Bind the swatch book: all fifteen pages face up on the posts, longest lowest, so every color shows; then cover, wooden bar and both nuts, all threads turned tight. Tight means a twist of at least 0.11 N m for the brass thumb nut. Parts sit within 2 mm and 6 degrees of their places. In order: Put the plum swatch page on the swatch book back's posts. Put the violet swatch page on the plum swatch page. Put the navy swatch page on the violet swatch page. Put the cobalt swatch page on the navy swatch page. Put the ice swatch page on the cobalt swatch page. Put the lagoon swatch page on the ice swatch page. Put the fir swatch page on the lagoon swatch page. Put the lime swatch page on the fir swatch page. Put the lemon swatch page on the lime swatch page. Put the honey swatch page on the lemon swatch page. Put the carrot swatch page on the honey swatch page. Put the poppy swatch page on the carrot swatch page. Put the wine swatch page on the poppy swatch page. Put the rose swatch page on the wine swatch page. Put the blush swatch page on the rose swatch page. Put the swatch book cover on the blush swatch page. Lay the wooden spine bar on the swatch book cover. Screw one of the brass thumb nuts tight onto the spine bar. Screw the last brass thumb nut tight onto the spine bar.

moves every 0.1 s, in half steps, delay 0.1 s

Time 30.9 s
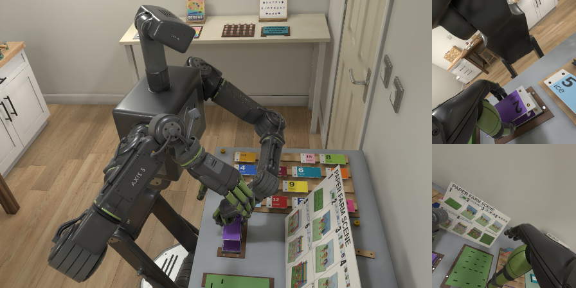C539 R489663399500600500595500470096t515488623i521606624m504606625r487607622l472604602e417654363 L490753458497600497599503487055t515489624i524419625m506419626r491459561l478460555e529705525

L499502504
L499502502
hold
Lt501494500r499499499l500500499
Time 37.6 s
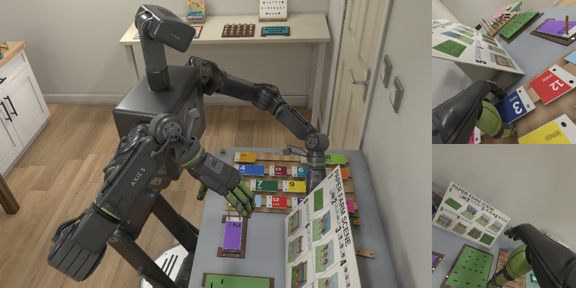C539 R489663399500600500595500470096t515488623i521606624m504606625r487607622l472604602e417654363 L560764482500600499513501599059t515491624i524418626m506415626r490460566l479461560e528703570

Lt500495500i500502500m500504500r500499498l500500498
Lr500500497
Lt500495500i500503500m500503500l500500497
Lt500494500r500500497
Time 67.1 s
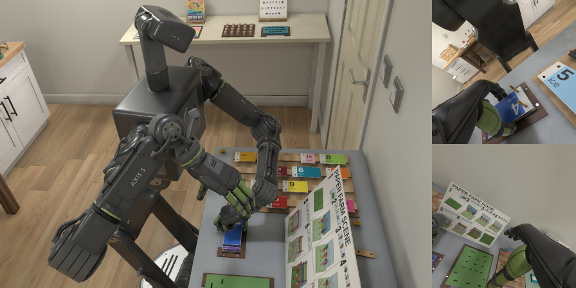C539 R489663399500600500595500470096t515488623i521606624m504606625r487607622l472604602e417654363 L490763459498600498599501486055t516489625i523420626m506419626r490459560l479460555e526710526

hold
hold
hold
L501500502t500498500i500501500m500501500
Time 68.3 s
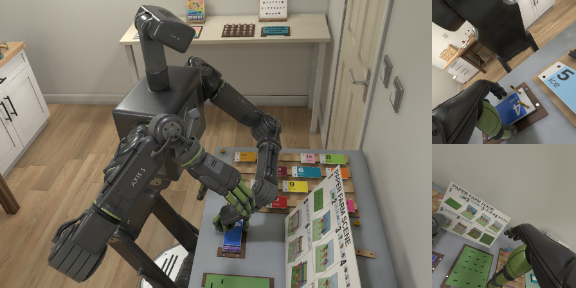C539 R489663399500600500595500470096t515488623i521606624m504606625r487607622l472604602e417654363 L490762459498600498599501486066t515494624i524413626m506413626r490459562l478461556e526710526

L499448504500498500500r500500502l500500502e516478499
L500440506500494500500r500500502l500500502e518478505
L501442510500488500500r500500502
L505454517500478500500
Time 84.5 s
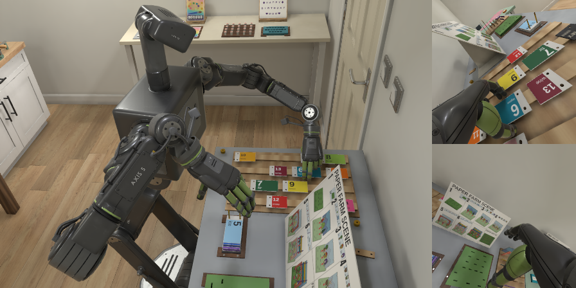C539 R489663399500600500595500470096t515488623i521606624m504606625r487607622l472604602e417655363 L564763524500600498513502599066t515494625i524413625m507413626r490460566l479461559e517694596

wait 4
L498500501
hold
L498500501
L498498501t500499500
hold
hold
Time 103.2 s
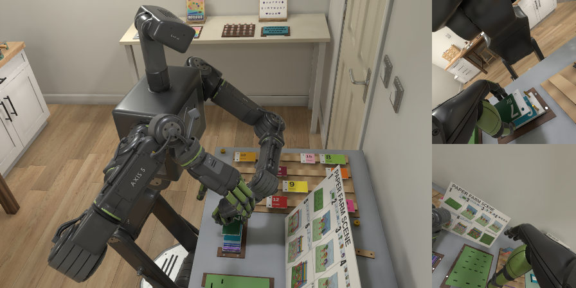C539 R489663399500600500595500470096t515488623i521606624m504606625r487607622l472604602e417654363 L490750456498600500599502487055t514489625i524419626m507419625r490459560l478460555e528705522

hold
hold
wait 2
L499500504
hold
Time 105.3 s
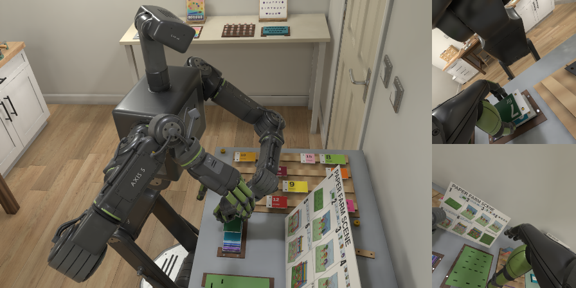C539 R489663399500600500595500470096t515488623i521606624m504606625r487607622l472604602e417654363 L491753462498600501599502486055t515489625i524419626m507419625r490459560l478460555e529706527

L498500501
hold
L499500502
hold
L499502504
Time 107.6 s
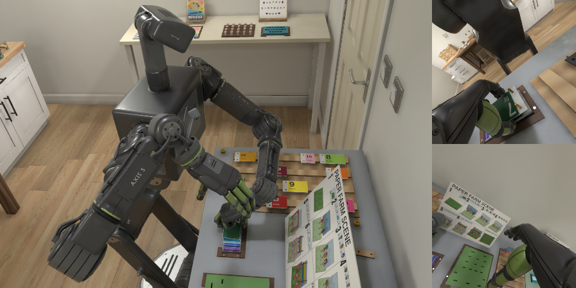C539 R489663399500600500595500470096t515488623i521606624m504606625r487607622l472604602e417654363 L491761461498600501599502486051t516487624i524421625m506421625r490459560l478460555e527709527

Lt500505500i500494500m500495500
L501500502t500506500i500493500m500493500r500500502l500500502
L499494502t499505500m500493500l501501503
L499486502t499502500i500498500m500497500l501501504
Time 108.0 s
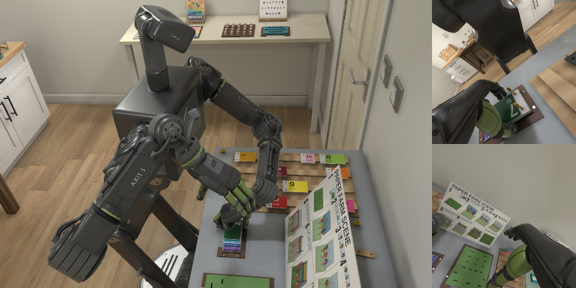C539 R489663399500600500595500470096t515488623i521606624m504606625r487607622l472604602e417654363 L491762461498600501599502486063t516493624i524414625m507414625r490459561l478460556e527709527

L499478502r500500502
L499462502t500499500r500500502l500500502
L501448504r500500502
L512442513500494500500r500500502
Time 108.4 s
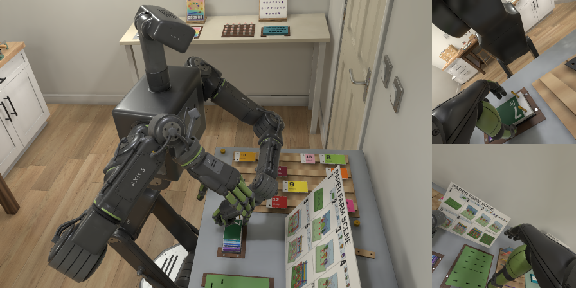C539 R489663399500600500595500470096t515488623i521606624m504606625r487607622l472604602e417654363 L491757461498600501599502486066t515494624i524413625m507413625r490459564l479461559e528707527

L526446523500488500500
L550460541500478500500
L570478558500468500500
L584490570500462500500
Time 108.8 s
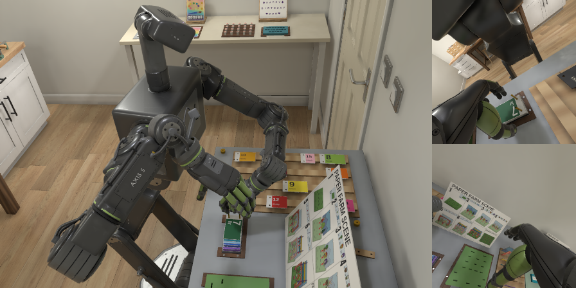C539 R489663399500600500595500470096t515488623i521606624m504606625r487607622l472604602e417654363 L499746468498600501600502499066t515493624i524413625m507413625r490459565l478461559e532703534

L592496576500460500500
L597498579500458500500
L597498579500456500500e494476602
L595498578500456500500e490474591
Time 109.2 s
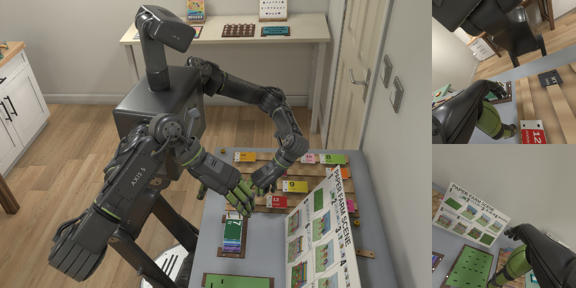C539 R489663399500600500595500470096t515488623i521606624m504606625r487607622l472604602e417654363 L520746484498600500595502530066t515493624i524413625m507413625r490459565l478461559e534700558

L595498578499458498500e485476582
L595500578499458498500e482478570
L597498577500458500500e481478560
L595498578500458500500e484480549
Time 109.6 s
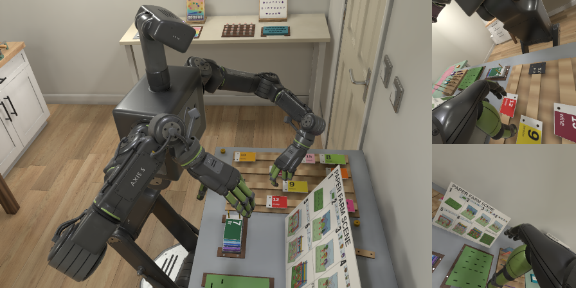C539 R489663399500600500595500470096t515488623i521606624m504606625r487607622l472604602e417655363 L541746500498600499581502559066t515493624i524413625m507413625r490459565l478461559e531695576

L597500579500456500500e486482542
L595498578499458498500e489482533
L594496576501458498500
L594502576501458498500
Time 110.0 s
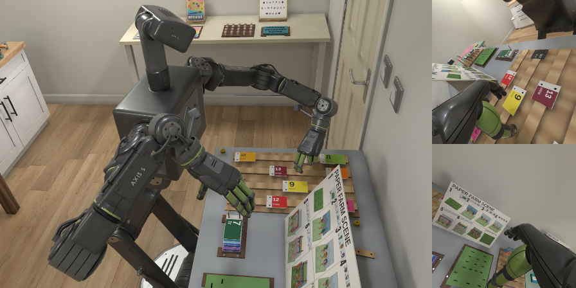C539 R489663399500600500595500470096t515488623i521606624m504606625r487607622l472604602e417655363 L563746517498600499558502582066t515493624i524413625m507413625r490459565l478461559e527691586

L594508574499458498500
L589520571500460500500
L583532565500462500500
L569544554501470498500
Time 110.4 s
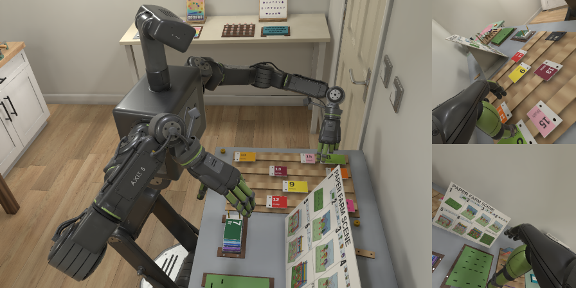C539 R489663400500600500595500470096t515488623i521606624m504606625r487607622l472604602e417654363 L583749533498600498530502595066t515493624i524413625m507413625r490459565l478461559e527690587

L552546540501478498500
L530536524501486498500
L514522510501492498500
L503508503
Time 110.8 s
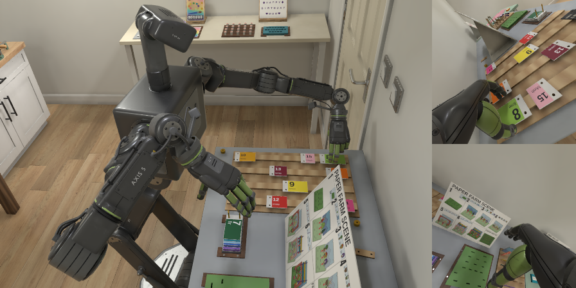C539 R489663400500600500595500470096t515488623i521606624m504606625r487607622l472604602e417655363 L593758541499600498515502599066t515493624i524413625m507413625r490459565l478461559e530692580

L500500500500500500500
L498498501
hold
hold
hold
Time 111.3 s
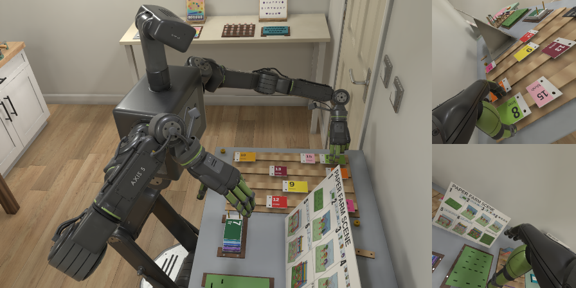C539 R489663399500600500595500470096t515488623i521606624m504606625r487607622l472604602e417655363 L593759541499600498514502599066t515493624i524413625m507413625r490459565l478461559e530693579

hold
L498496499
hold
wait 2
L500508500
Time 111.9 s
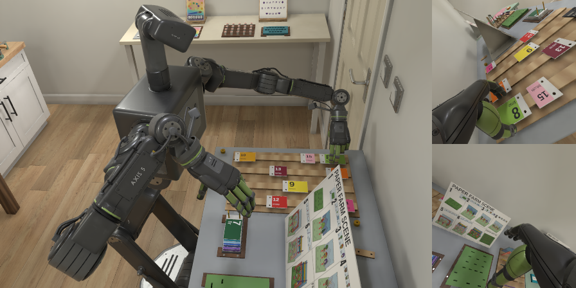C539 R489663399500600500595500470096t515488623i521606624m504606625r487607622l472604602e417655363 L593759541499600499514502599066t515493624i524413625m507413625r490459565l478461559e530693579

L500518500499498498500
L498522499
L498518501
L498512501
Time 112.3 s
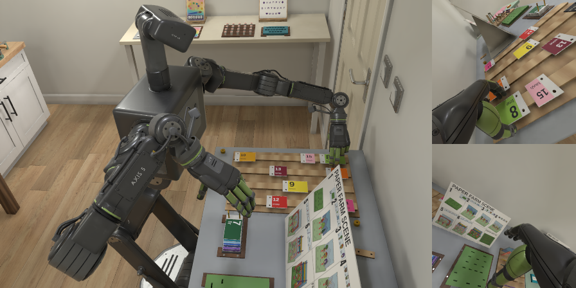C539 R489663399500600500595500470096t515488623i521606624m504606625r487607622l472604602e417655363 L594763541500600498513502599066t515493624i524413625m507413625r490459565l478461559e530694578

L498506501
hold
hold
hold
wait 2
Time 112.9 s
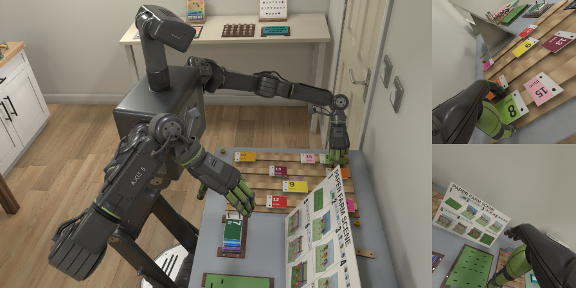C539 R489663399500600500595500470096t515488623i521606624m504606625r487607622l472604602e417655363 L594764541500600498513502599066t515493624i524413625m507413625r490459565l478461559e531695577

L498500501
hold
L498500501
L498500501
L498500501
L498502501
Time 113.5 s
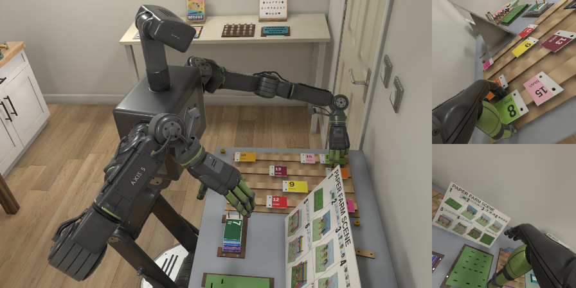C539 R489663399500600500595500470096t515488623i521606624m504606625r487607622l472604602e417655363 L594765541500600498513502599065t515493624i524413625m507413625r490459565l478461559e531695576

L498498501
Lm500500501
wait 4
Lt500494500i500506500m500505500
L498498501
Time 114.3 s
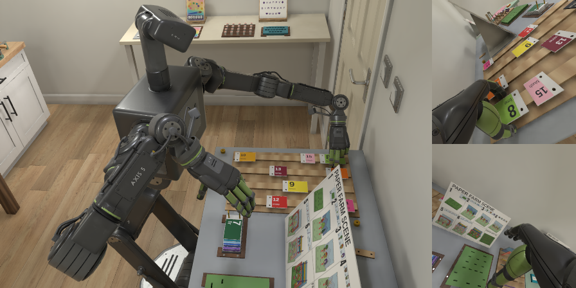C539 R489663399500600500595500470096t515488623i521606624m504606625r487607622l472604602e417654363 L594764541500600498513502599065t515493624i524413625m507413625r490459565l478461559e531695576

Li500506500
Lt500499500i500501500m500501500
Lt500495500i500502500m500502499l501500499
Lt500494500i500502500r500500497l501500498
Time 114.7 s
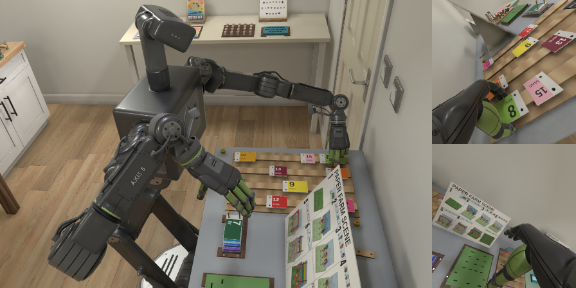C539 R489663399500600500595500470096t515488623i521606624m504606625r487607622l472604602e417654363 L594764541500600499513501599057t515490624i524418625m507418625r490459565l478461559e531695576

L498496501i500503500
L498488501t500494500m500502500r500500497l500500497
L493474498500502500500i499504500r500500497
L484456490500506500500l500500498
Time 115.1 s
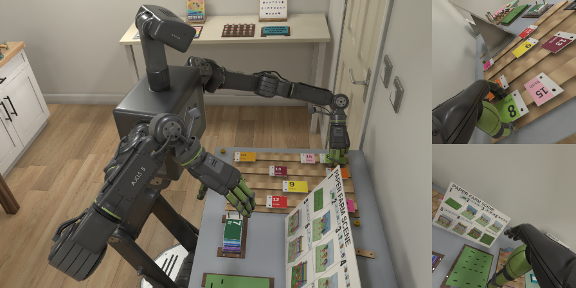C539 R489663399500600500595500470096t515488623i521606624m504606625r487607622l472604602e417655363 L594763541500600499513501599055t515489624i524419625m507418625r490459562l479460556e531695577

L471444480500512500500r500499498l500499498
L451436463500520500500i500503500
L434440447498528501500
L420454437498534501500
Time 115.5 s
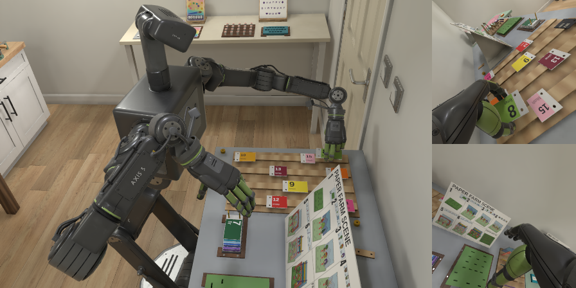C539 R489663400500600500595500470096t515488623i521606624m504606625r487607622l472604602e417655363 L586751534500600499525501597055t515489624i524419625m507418625r490459560l478460554e528692584

L411468429500538500500e497496509
L406484424501540502500e501502498
L403494423501542502500e505510484
L403498421498544501500e509516474
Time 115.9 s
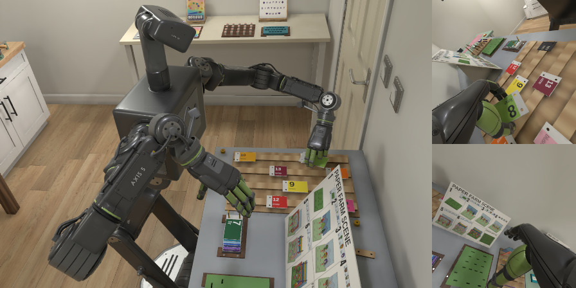C539 R489663399500600500595500470096t515488623i521606624m504606625r487607622l472604602e417655363 L566746519499600499552501586055t515489624i524419625m507418625r490459560l478459554e526691587

L403498421498542501500
L403500421501542502500
L403498423501542502500
L403498423500542500500
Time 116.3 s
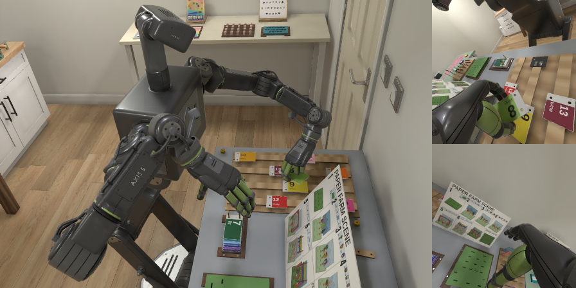C539 R489663399500600500595500470096t515488623i521606624m504606625r487607622l472604602e417655363 L545746501499600499577501564055t515489624i524419625m507418625r490459560l478459554e529695580

L403498423500540500500
L403498421498542501500
L406498424498542501500e515516412
L404498425500542500500e512512402
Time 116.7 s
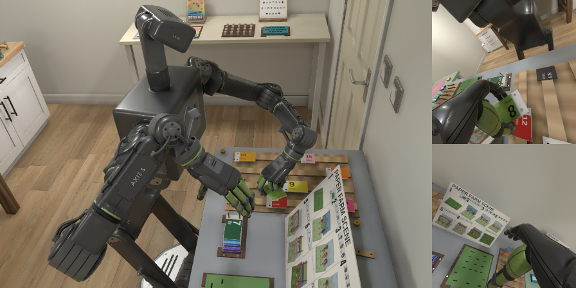C539 R489663399500600500595500470096t515488623i521606624m504606625r487607622l472604602e417655363 L524746484499600499593502537055t515489624i524419625m507418625r490459560l478459554e532700565

L404502425500540500500e503514394
L403506423500540500500
L409510429500540500500
L418516437500536500500
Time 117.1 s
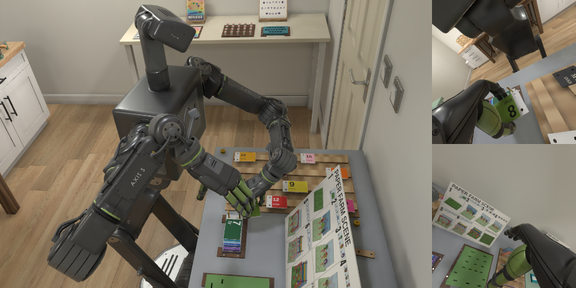C539 R489663399500600500595500470096t515488623i521606624m504606625r487607622l472604602e417654363 L506746469499600500599501511055t515489624i524419625m507418625r490459560l478459554e533703542

L432516450499528502500
L455512468498518501500
L476506482498510501500
L490502495
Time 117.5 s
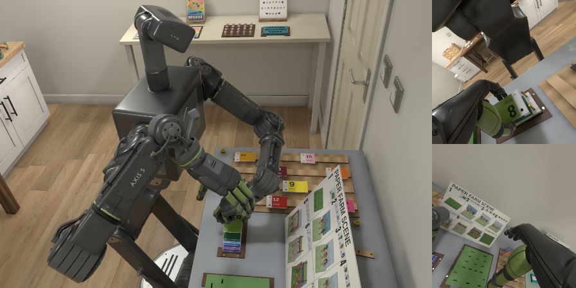C539 R489663399500600500595500470096t515488623i521606624m504606625r487607622l472604602e417654363 L491750457499600500599501488055t515489624i524419625m507418625r490459560l478459554e528706524

hold
hold
hold
hold
hold
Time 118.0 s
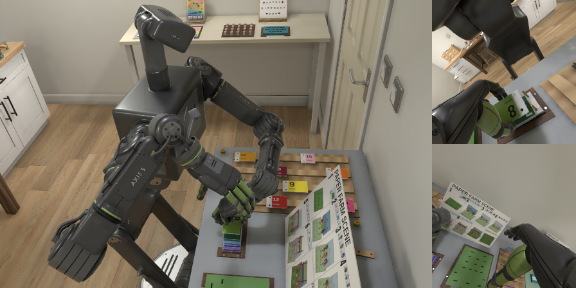C539 R489663399500600500595500470096t515488623i521606624m504606625r487607622l472604602e417654363 L490750457498600500599502487055t515489624i524419625m507418625r490459560l478459554e528706523

hold
L499500504
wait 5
Lt502495500m499502500
hold
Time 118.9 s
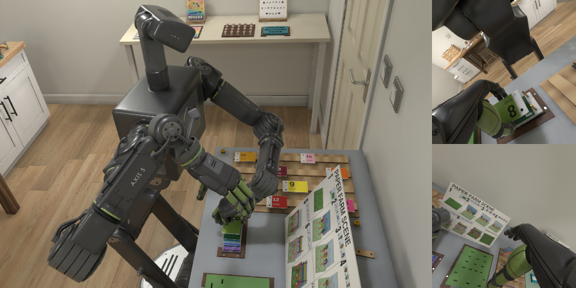C539 R489663399500600500595500470096t515488623i521606624m504606625r487607622l472604602e417654363 L490750457498600500599502487055t515489624i524419625m507418625r490459560l478459554e528706523

hold
hold
Lt499495500
hold
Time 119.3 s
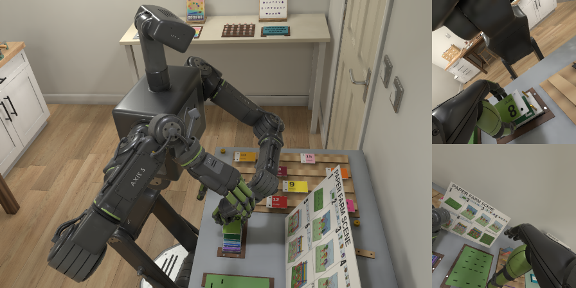C539 R489663399500600500595500470096t515488623i521606624m504606625r487607622l472604602e417654363 L490750457498600500599502487055t516489624i524419625m506419625r490459560l478459554e528706523

hold
L500500515
L500502527502502499500
L500504527502502501500
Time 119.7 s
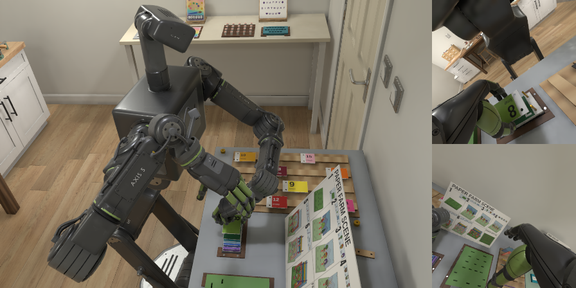C539 R489663399500600500595500470096t515488623i521606624m504606625r487607622l472604602e417654363 L490750458498600500599502487055t515489625i524419625m506419625r490459560l478459554e528706524

L500504521
L499504511
L499506504
L501504502
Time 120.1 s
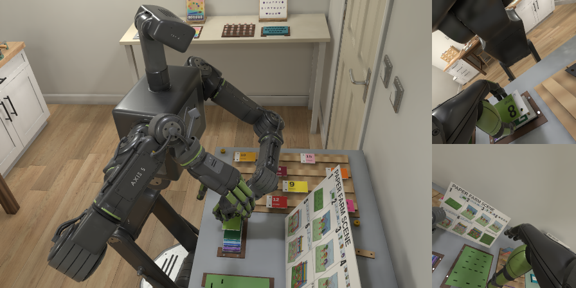C539 R489663399500600500595500470096t515488623i521606624m504606625r487607622l472604602e417654363 L490752462497600501599503486055t515489625i524419625m506419625r490459560l478459554e528707527

L501502502
hold
L499500502
L498500501
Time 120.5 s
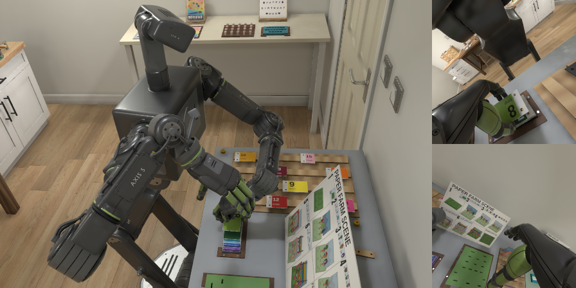C539 R489663399500600500595500470096t515488623i521606624m504606625r487607622l472604602e417654363 L490753462497600501599503486055t515489625i524419625m506419625r490459560l478459554e528707527

L498502501
L499500502
L499500504
L499502502
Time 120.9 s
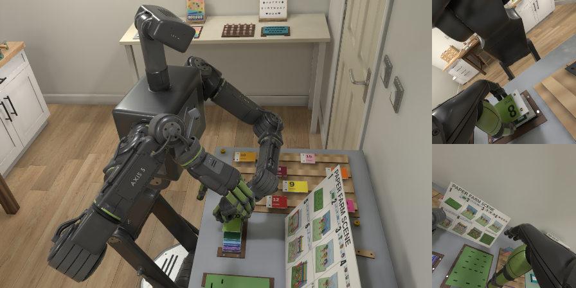C539 R489663399500600500595500470096t515488623i521606624m504606625r487607622l472604602e417654363 L490753462497600501599503486055t515489625i524419625m506419625r490459560l478459554e528708527

hold
L499500502
hold
Lt499495500m501502500
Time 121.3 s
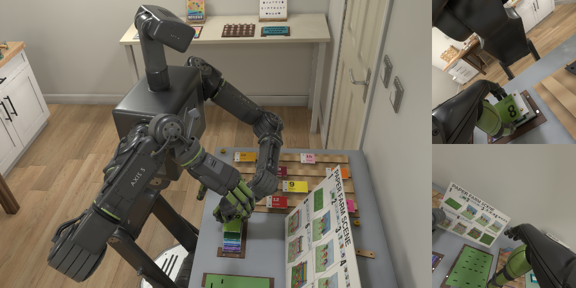C539 R489663399500600500595500470096t515488623i521606624m504606625r487607622l472604602e417654363 L490754462498600501599503486055t515489625i524419625m506419625r490459560l478459554e528708527

hold
L499500502
L499506502
L499512502
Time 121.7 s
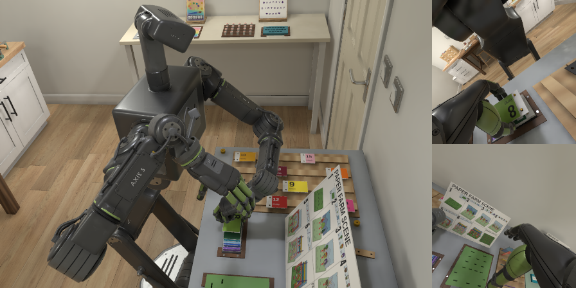C539 R489663399500600500595500470096t515488623i521606624m504606625r487607622l472604602e417654363 L490754462498600501599503486055t514489625i524419625m507419625r490459560l478459554e528708527

L499524502
L499530502
L498526501
L500518500
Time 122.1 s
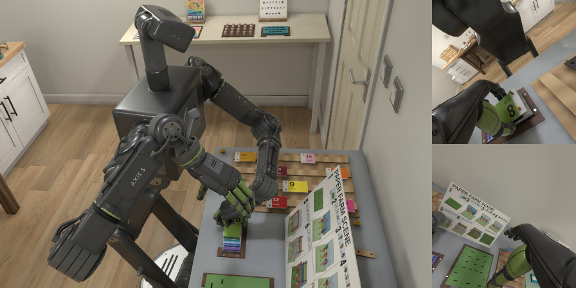C539 R489663399500600500595500470096t515488623i521606624m504606625r487607622l472604602e417654363 L490760462497600501599503486054t515489625i524420625m507419625r490459560l478459554e526710528

Lt500494499i500503500m499502499
Lm500502500
L499502502
hold
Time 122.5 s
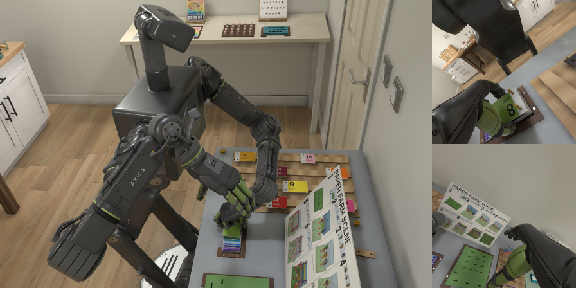C539 R489663399500600500595500470096t515488623i521606624m504606625r487607622l472604602e417654363 L491761462497600501599503486052t514487624i524421625m507420625r490459560l478459554e526710527

Lt500496500m500501500
L499504502t500499500i500501500
Lt500501500i500499500m500499500
Lt500503500i500497500m500497500
L499500502t500505500i500495500m500494500
